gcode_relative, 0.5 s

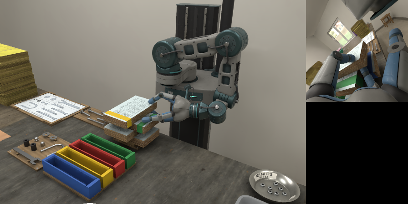R 351 -29 141, 10 -99 -6, -4 5 -100, 23, tips 0 -20 156, 114 0 146, 0 22 157, -114 0 146. Base. Camera 1273 377 620, -83 -36 -41, -40 91 1

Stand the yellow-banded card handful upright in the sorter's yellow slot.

G91 G1 X-7.6 Y16.7 Z15.3 A2.3 B-5.9 C-1.8 S8.7
M100 (index) -10.5 0.0 6.1
M100 (ring) 10.0 0.0 6.1
